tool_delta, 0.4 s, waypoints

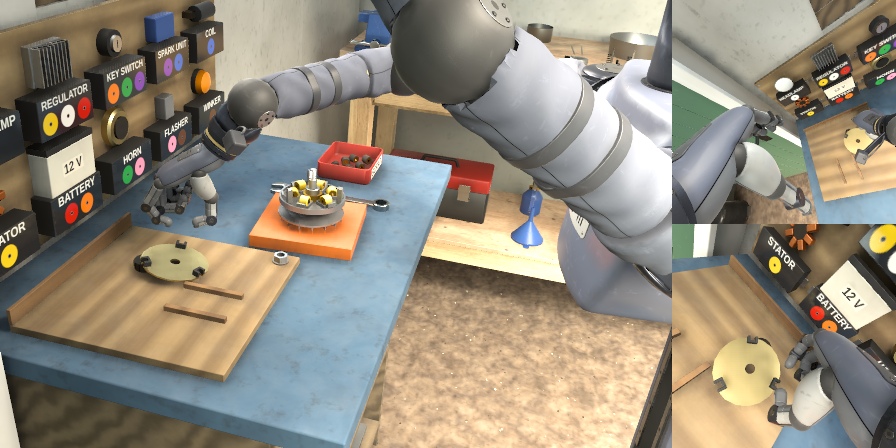R -206 511 936, 0 100 -5, -100 -1 -6, 17, tips 17 24 106, 17 68 107, 6 44 74, -10 40 66, -21 39 60. L -119 126 788, 0 100 0, 100 0 -8, 96, tips 15 12 123, 21 -106 124, 4 -106 125, -13 -107 122, -28 -104 102. Base. Camera 570, 3 46 89, 100 -6 0

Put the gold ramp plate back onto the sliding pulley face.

R496506513500494505499t500501500i500501500m500500501r500500500l500500499 L500500500 B500500500
